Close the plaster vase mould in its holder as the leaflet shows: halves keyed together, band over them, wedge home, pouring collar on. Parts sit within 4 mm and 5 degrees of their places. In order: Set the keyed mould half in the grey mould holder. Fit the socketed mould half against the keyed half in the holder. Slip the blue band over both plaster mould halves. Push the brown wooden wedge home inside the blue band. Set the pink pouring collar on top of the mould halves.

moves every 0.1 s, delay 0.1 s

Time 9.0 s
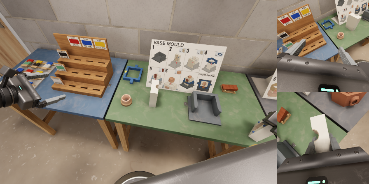C551 R648638314543582538566500425040e643519272 L413599336545551573566536434110e344585242

R499474499
R499483500
hold
hold
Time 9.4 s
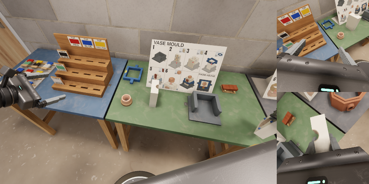C551 R648630314543582538566500425040e641512271 L413599336545551573566536434110e345585242

hold
hold
hold
hold
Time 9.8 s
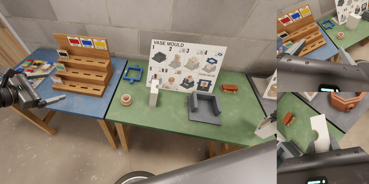C551 R648630314543582538566500425040e641512271 L413599336545551573566536434110e345585242

hold
hold
R496495503500492499500
R492492506500484499500
R488490510501476500500
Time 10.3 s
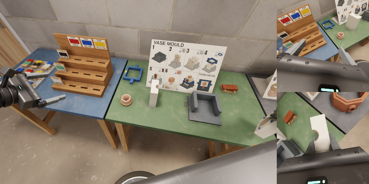C551 R646629315539582542574499432040e641512267 L413599336545551573566536434110e345585241

R483489514501470500500
R477488521501466500500
R472488526500465499500
R467489530500465499500
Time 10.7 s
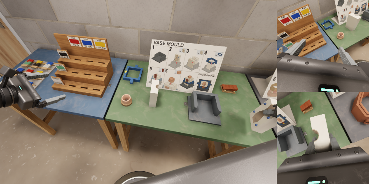C551 R638625323516582555596500472040e642512258 L413599336545551573566536434110e345585242

R463489533501465500500
R460490534501464500500
R459491535501464500500
R458492535501464500500
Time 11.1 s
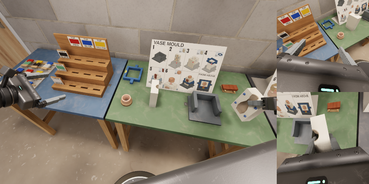C551 R622622336488582556598500522040e643514262 L413599336545551573566536434110e345585242

R459494535501465500500
R460495533501465500500
R462496530501465500500
R468498525501466500500e502525531
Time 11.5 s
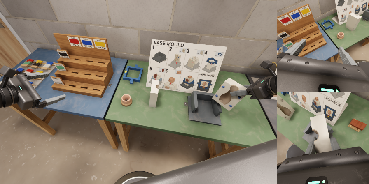C551 R606621350462582543575500566040e645522272 L413599336545551573566536434110e345585242

R472500521501466500500e500526533
R478502516501467500500e498526533
R483503511501470500500e496523530
R488502507501475501500e493514527
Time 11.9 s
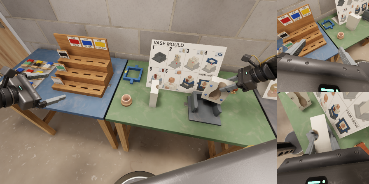C551 R597623356447582521537500593040e644533285 L413599336545551573566536434110e345586241

R492500505501481501500e490503524
R495499503501489500500
R497498501501495500500
hold
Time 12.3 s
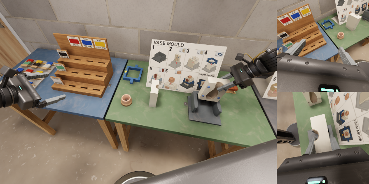C551 R594623357444582511519500598040e641533292 L413599336545551573566536434110e345585241

hold
hold
R500505500
R500512501500501501500
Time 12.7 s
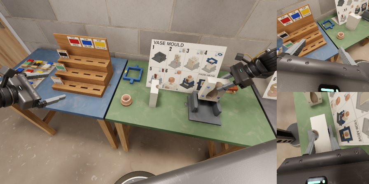C551 R594624358444582511519500598040e641533293 L413599336545551573566536434110e345585242

R501519502
R502523503
R501525503
R501524504
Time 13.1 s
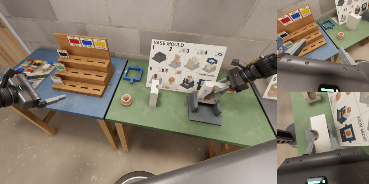C551 R595633359443581511520500598040e640538297 L413599336545551573566536434110e345585242

R501518504
R501513503
R500505501
R500501501
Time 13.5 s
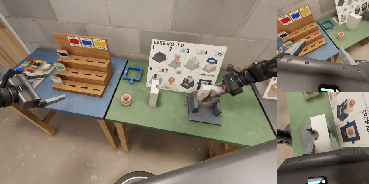C551 R595639360443581511519500598040e639540301 L413599336545551573566536434110e345585242

hold
hold
R500502501500500500516
hold
hold
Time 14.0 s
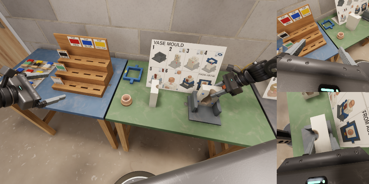C551 R595639360443581511519500598049e638540302 L413599336545551573566536434110e345586242

hold
R501498499500500500514
R504488498
R508476498
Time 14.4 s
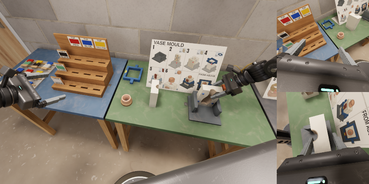C551 R595639360443581511519500598070e639540300 L413599336545551573566536434110e345585242

R512464497
R511458495500502499540
R498463488499507500500e510484471
R481475482499514500500e510489470
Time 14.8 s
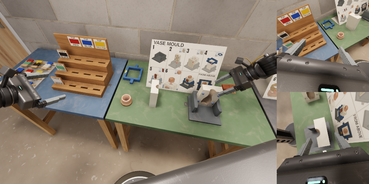C551 R599625359444582513521499598091e642534291 L413599336545551573566536434110e345585242

R463489482498520500500
R452498488498524500500
R450503494497524501500
R454503499498523501500
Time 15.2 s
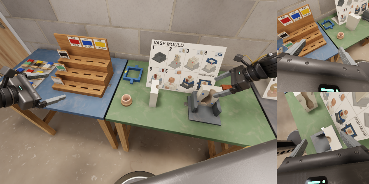C551 R584621353449582526548502588110e646536285 L413599336545551573566536434110e345586242

R459503501498522501500e493507521
R463502502499521500500e481480534
R464501503499519500500e470465544
R462501504498521500500
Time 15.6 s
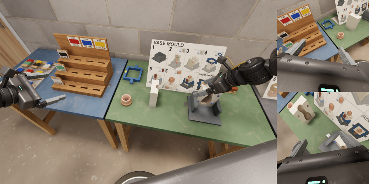C551 R567622353459583539573504569110e638532297 L413599336545551573566536434110e344586242

R457502506498526501500
R452503507498530501500e416464574
R454504507498530501500e404472568
R457503506498529501500e400481556
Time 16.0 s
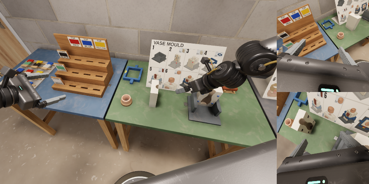C551 R550623355475584548593506537110e607518325 L413599336545551573566536434110e345586242

R464503505498526501500e421504542
R471502505498523501500e453531533
R483501505499518501500e480538523
R495500504500510501500e493523511
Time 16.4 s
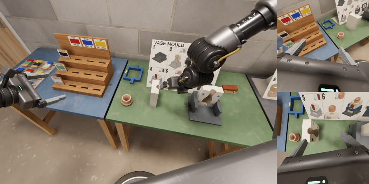C551 R536625357492585551600508504110e586525339 L413599336545551573566536434110e346586242

R500499502e498508503
hold
hold
hold
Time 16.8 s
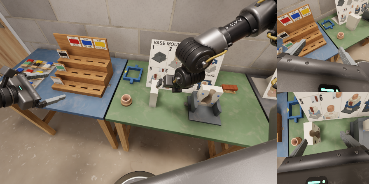C551 R535624358494585552600508498110e585527340 L413599336545551573566536434110e345585242

hold
hold
hold
R501501500
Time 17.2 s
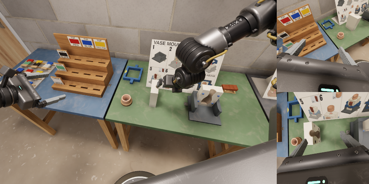C551 R535624358494585552600508498110e584527339 L413599336545551573566536434110e345585242

hold
hold
hold
hold
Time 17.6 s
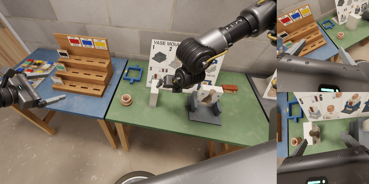C551 R536625358494585552600508498110e585527339 L413599336545551573566536434110e345585242

R510494504502502502500
R522488509505503505500
R537482514509505508500e558496474
R547479517511505509500e570495461
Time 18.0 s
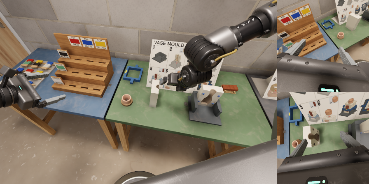C551 R544621361491581558599514495110e599527334 L413599336545551573566536434110e345586242

R552476516513505510500e579502447
R552476513514505511500e585517434
R549477509514505510500e581534427
R545480505513503509500e571550422
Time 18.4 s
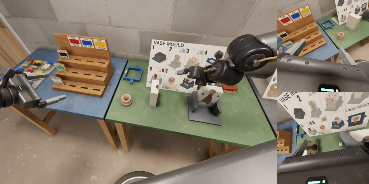C551 R564611367485567572595529492110e631533309 L413599336545551573566536434110e345586242

R541483501512502508500e559570420
R536485497512501508500
R536487493512501507500
R535488488513500506500e506601418
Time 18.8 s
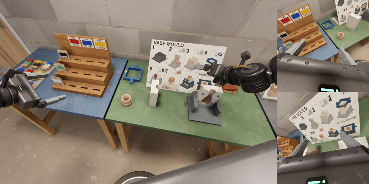C551 R580605366480553583591541496110e650566277 L413599336545551573566536434110e345586242

R535490482514499505500e490591417
R535491476515498505500
R534493468515497504500
R532496461516495503500
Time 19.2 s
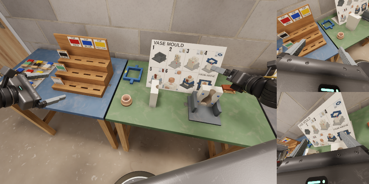C551 R594601357474534590588547508110e642599243 L413599336545551573566536434110e345586242

R525498463514495501500
R517499470511497501500
R508500483506498500500
R503501494
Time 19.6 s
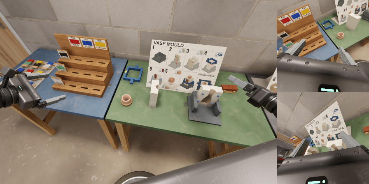C551 R601600345469519593587546520110e630610223 L413599336545551573566536434110e345586242

hold
hold
hold
hold
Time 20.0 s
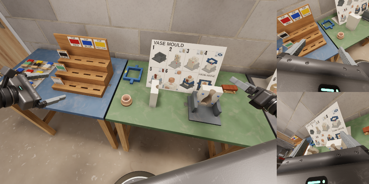C551 R602601345469519593587546520110e630610222 L413599336545551573566536434110e345586242

hold
R499500500
hold
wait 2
R492503509501502502500
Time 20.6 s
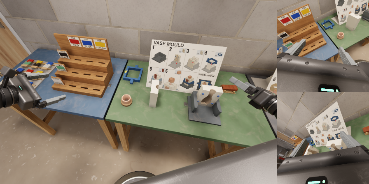C551 R601601345469519593587546520110e630610222 L413599336545551573566536434110e345586242

R483506519501504503500
R474509530502506504500
R469510536501507505500
R464511540500507506500
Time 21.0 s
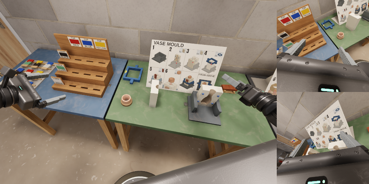C551 R594603353473516595585549516110e625621235 L413599336545551573566536434110e345586242

R462511541498507507500
R461512541496506509500
R461512540493506511500
R462511538489505512500
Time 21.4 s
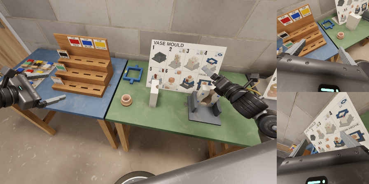C551 R578608370480517597580559506110e611634257 L413599336545551573566536434110e345586242

R464510534486504513500
R468509528485503513500
R472508522484503512500
R475506516484502511500
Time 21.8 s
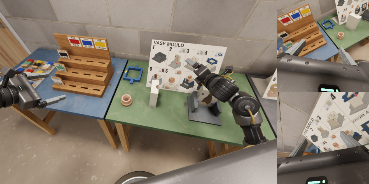C551 R564612383482531593568572489110e611630281 L413599336545551573566536434110e345586242

R478506512483502510500
R479506509483503510500
R481505507482504510500e502453559
R481505503481504509500e498450556
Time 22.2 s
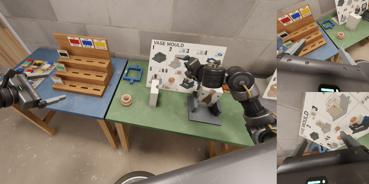C551 R554614388480549585557577470110e614613304 L413599336545551573566536434110e345586242

R481504501481505508500e499443552
R481504498482505506500e502436544
R483504496483506505500e499432538
R483505494483507503500e494434535
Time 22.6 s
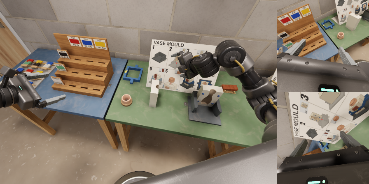C551 R547616388480566572547571448110e614588322 L413599336545551573566536434110e345586242

R482505493483508502500e484438533
R480505492483509501500e476440531
R480505490483510500500e470443527
R480506489483511498500e463446526
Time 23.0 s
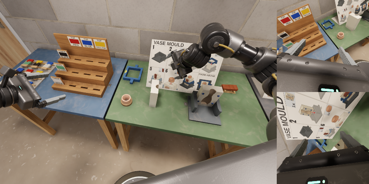C551 R539618385486581557537558428110e606564335 L413599336545551573566536434110e345585242

R480506488484512496500e455451524
R480507487485512494500e449457521
R479505488486513493500e447461517
R480507487487513492500e445468513
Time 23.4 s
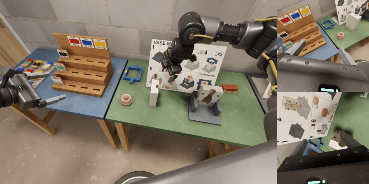C551 R531621381499592540526539412110e586546343 L413599336545551573566536434110e345586242

R480506487487513491500e442474510
R480506487488513490500e439480507
R480505487489513490500e439483503
R480506487490513489500e438486499
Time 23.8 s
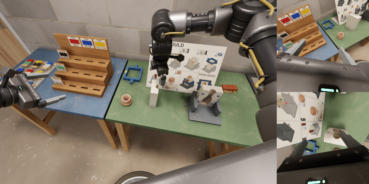C551 R523624375517596522512520403110e562537346 L413599336545551573566536434110e345586242

R481506488490513489500e437491496
R481506488490513489500e436495492
R482505488491512489500e437501489
R484504490493511490500e443504487
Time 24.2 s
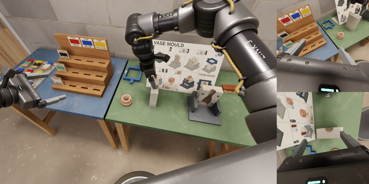C551 R515626370535594504495506400110e537535343 L413599336545551573566536434110e345586242

R487503492495509492500e454507488
R492502495497505495500e471505491
Re488502496
hold
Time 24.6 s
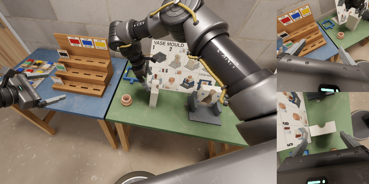C551 R511627368544590494485500401110e524537339 L413599336545551573566536434110e345586242

hold
R500500500
R500501500
R503508499e501502501
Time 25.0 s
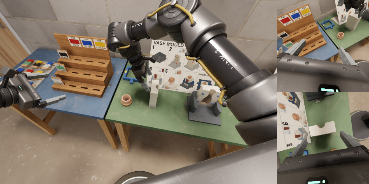C551 R511627368544590494485500401110e524537339 L413599336545551573566536434110e345586242

R508517498e503503502
R512526498e505506503
R514531498500501501500e509513506
R514530498e510517507
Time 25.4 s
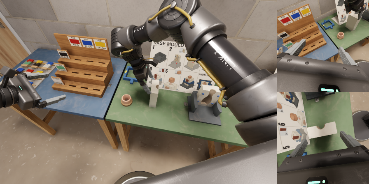C551 R514635367544590494485500401110e526540340 L413599336545551573566536434110e345586242

R513526498e510515506
R510521498
R507516498
R504508499
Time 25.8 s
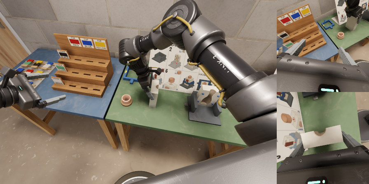C551 R519645366543590493484500401110e529545342 L413599336545551573566536434110e345586242

hold
R500500500
hold
R500500500500500500460
R500500500500500500460
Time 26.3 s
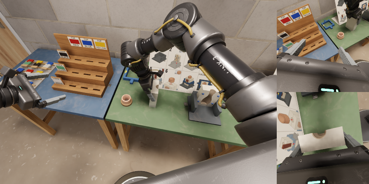C551 R519646366543590493485500401110e529546343 L413599336545551573566536434110e345586242

R500500500500500500460
R500500500500500500460
R500500499500500500490
R500500499500500500490
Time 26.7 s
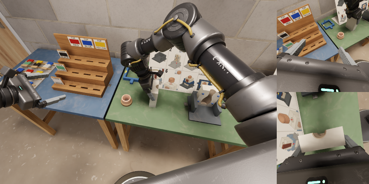C551 R519646366543590493485500401100e529546342 L413599336545551573566536434110e345586242

R500497500500500500490
R500493500
R500486500
R500480500
R500476500
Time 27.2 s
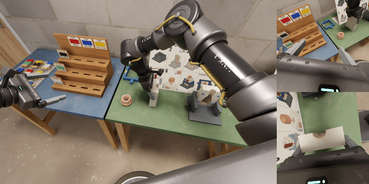C551 R519642366543590493485500401100e530542342 L413599336545551573566536434110e345586241

R500479499
R500484500
hold
hold
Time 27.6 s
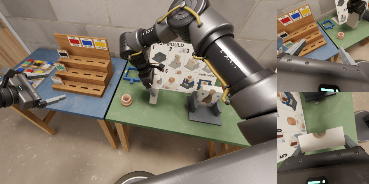C551 R519636366543590493485500401100e531538342 L413599336545551573566536434110e345586242

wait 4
R500498499
hold
hold
hold
R502495499499496500500
R503491499499491502500
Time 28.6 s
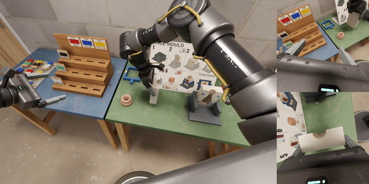C551 R520636366543590494486499401100e531538342 L413599336545551573566536434110e345586241

R505487499499486503500
R508485497499483504500
R513483496499482504500
R516484495499481504500e529475498
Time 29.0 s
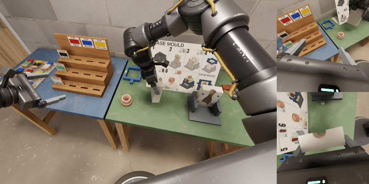C551 R523631365539592502509498400100e540530342 L413599336545551573566536434110e345586242

R521486494499481503500e531476497
R524487493499481503500e534478496
R528488491499480503500e540483497
R531489490500480502500e547489497
